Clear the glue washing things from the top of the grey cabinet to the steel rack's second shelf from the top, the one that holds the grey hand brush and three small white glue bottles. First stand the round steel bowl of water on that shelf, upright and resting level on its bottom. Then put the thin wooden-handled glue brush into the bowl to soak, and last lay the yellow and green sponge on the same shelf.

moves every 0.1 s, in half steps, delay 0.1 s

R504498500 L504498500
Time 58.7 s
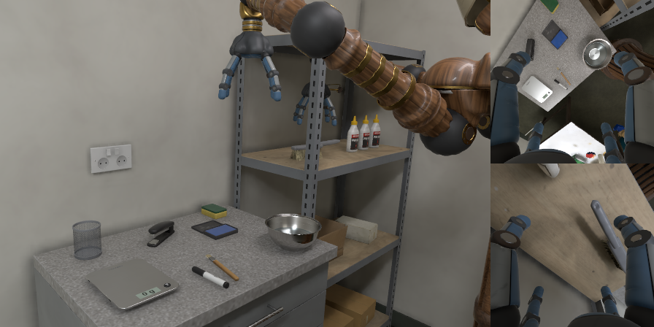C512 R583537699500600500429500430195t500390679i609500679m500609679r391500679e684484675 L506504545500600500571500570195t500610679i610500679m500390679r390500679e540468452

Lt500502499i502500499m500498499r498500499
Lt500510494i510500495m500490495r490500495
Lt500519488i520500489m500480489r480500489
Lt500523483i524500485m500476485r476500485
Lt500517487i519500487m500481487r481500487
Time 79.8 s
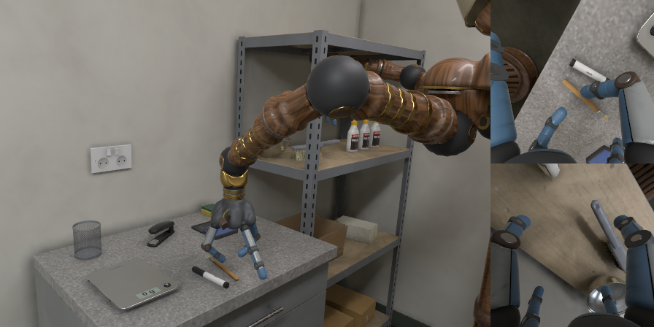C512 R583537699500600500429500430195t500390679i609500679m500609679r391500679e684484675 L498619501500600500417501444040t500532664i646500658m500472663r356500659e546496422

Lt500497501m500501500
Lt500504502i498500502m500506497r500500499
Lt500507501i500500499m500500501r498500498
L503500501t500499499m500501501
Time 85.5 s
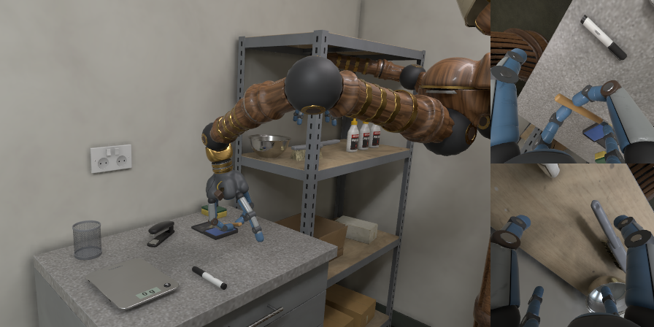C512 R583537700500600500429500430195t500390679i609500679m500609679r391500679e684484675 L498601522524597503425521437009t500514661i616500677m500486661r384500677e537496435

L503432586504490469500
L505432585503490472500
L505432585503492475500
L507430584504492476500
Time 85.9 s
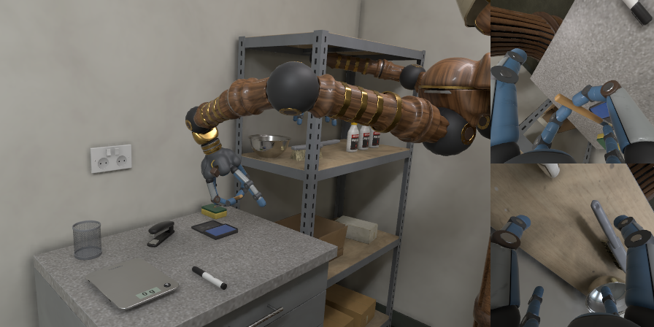C512 R583537699500600500429500430195t500390679i609500679m500609679r391500679e684484675 L499586541544589508436537433009t500514661i616500677m500486661r384500677e529498451

L508430583502492477500
L510430582501492480500
L513428582502494482500
L513426580504494483500
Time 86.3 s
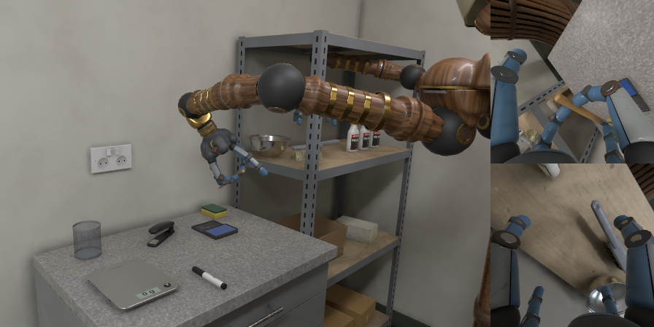C512 R583537700500600500429500430195t500390679i609500679m500609679r391500679e684484675 L501571559557581512447548430009t500514661i616500677m500486661r384500677e525498467

L515426578502494484500
L515426578501496487500
L516424580502496489500
L518424579502496489500
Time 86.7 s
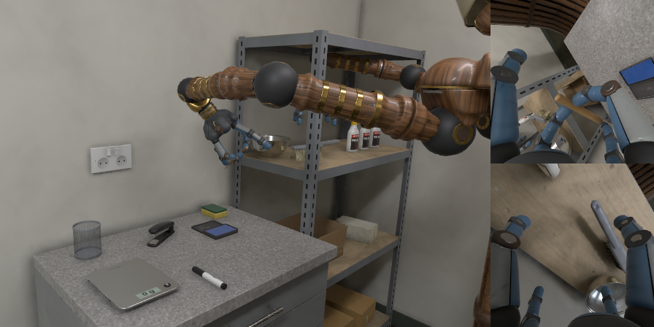C512 R583537699500600500429500430195t500390679i609500679m500609679r391500679e684484675 L504555577565574515455554429009t500514661i616500677m500486661r384500677e523496482

L518426576501496487500
L519426578501496487500
L522430581502496489500
L527436582502496489500
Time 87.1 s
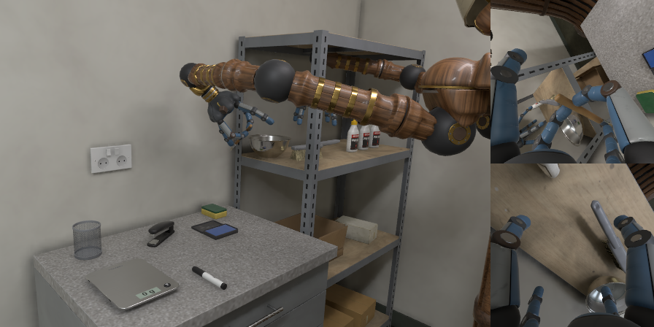C512 R583537700500600500429500430195t500390679i609500679m500609679r391500679e684484675 L507538594571568517462558428009t500514661i616500677m500486661r384500677e524494498

L538444585502496489500
L547456587501496490500
L556472587501496490500
L565484586502496489500
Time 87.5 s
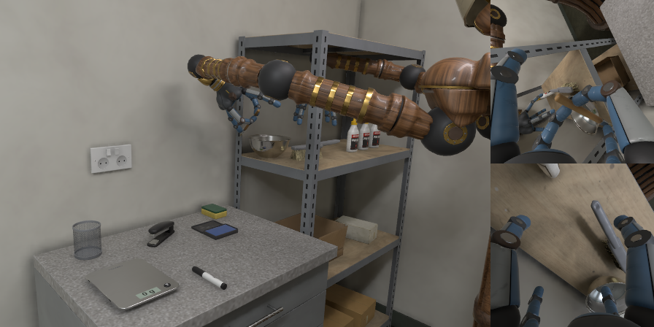C512 R583537700500600500429500430195t500390679i609500679m500609679r391500679e684484675 L516527613576562519469561427009t500514661i616500677m500486661r384500677e526493515

L572498582502496492500
L574508578502496492500m499510493
L571516569503496493500
L560526559503496493500
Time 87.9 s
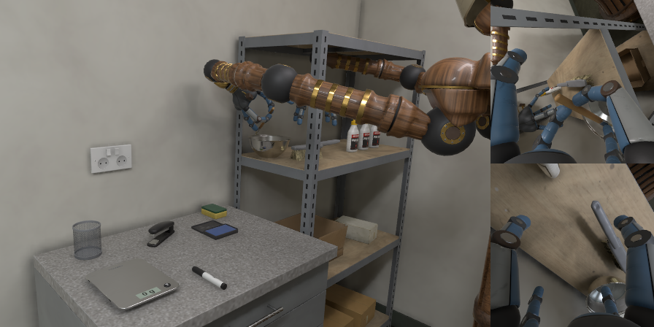C512 R584537700500600500429500430195t500390679i609500679m500609679r391500679e684484675 L531527631580557521475563427008t500514661i616500677m500486661r384500677e529495525

L545534544
L531542533
L520546520502498499500
L515548512
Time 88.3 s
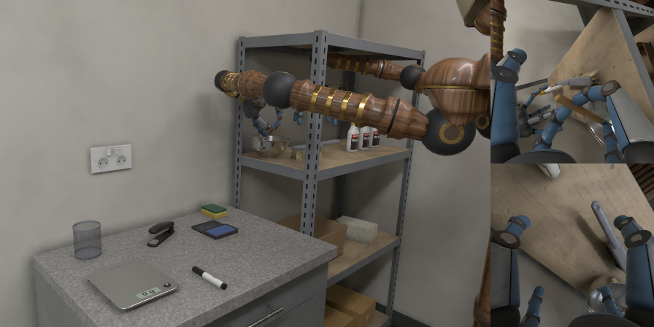C512 R584537700500600500429500430195t500390679i609500679m500609679r391500679e684484675 L540535641581554522477564427008t500514661i616500677m500486661r384500677e530500530

L509552506
L508550505
L507540503
L503528501
